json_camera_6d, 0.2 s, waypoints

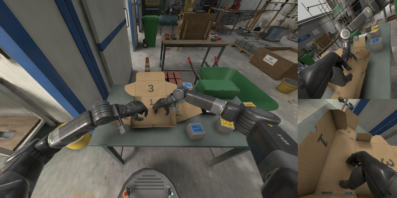R 87 98 702, 8 69 72, -96 -15 24, 62, tips 15 8 124, 21 85 126, 4 85 126, -12 86 121, -28 88 109. L -27 94 527, 31 56 77, -69 69 -22, 3, tips 16 -33 123, 16 -58 123, 6 -44 73, -10 -40 65, -21 -39 59. Base. Head 0 45. Camera 600, 0 -68 -73
{"right": {"position": [0.087, 0.098, 0.702], "rotation": [-0.273, 0.706, -0.654, -0.959, -0.146, 0.243], "gripper": 0.062, "thumb": [0.015, 0.008, 0.124], "index": [0.021, 0.085, 0.126], "middle": [0.004, 0.085, 0.126], "ring": [-0.012, 0.086, 0.121], "little": [-0.028, 0.088, 0.109]}, "left": {"position": [-0.027, 0.094, 0.527], "rotation": [0.654, 0.464, -0.597, -0.690, 0.690, -0.220], "gripper": 0.003, "thumb": [0.016, -0.033, 0.123], "index": [0.016, -0.058, 0.123], "middle": [0.006, -0.044, 0.073], "ring": [-0.010, -0.040, 0.065], "little": [-0.021, -0.039, 0.059]}, "base": [0.000, 0.000, 0.000], "head": [0.000, 0.777]}

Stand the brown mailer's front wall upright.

{"right": {"position": [0.092, 0.110, 0.710], "rotation": [-0.269, 0.702, -0.660, -0.956, -0.112, 0.271], "gripper": 0.061, "thumb": [0.015, 0.008, 0.124], "index": [0.021, 0.076, 0.125], "middle": [0.003, 0.094, 0.127], "ring": [-0.012, 0.086, 0.121], "little": [-0.028, 0.088, 0.109]}, "left": {"position": [-0.045, 0.089, 0.533], "rotation": [0.544, 0.586, -0.600, -0.805, 0.566, -0.177], "gripper": 0.010, "thumb": [0.015, -0.029, 0.124], "index": [0.016, -0.064, 0.125], "middle": [0.006, -0.043, 0.075], "ring": [-0.010, -0.040, 0.067], "little": [-0.021, -0.038, 0.059]}, "base": [0.000, 0.000, 0.000], "head": [0.000, 0.776]}
